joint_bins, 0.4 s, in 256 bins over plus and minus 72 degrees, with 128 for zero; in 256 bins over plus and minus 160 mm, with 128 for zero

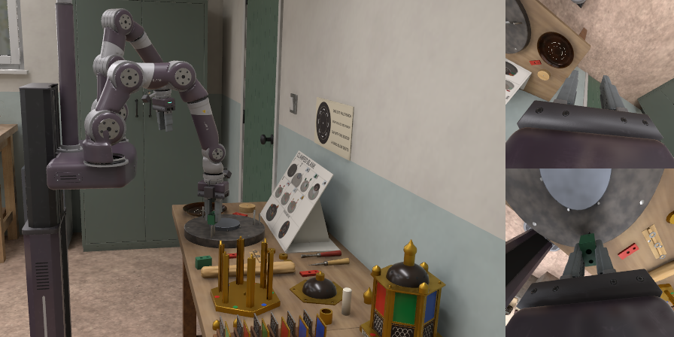R joints -14 24 52 85 0 18 134, 400 -106 918, 1 0 -100, 87 -50 1, 24. L joints 40 3 -2 137 1 36 -13, 271 363 1154, 8 5 -100, -47 88 1, 42. Torso joints 815. Base. Camera 139 -1811 1470, 22 95 -22, 98 -22 3

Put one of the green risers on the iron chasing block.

128 138 130 122 128 123 128 0 115 125 131 135 126 122 140 95 126 128 128 128
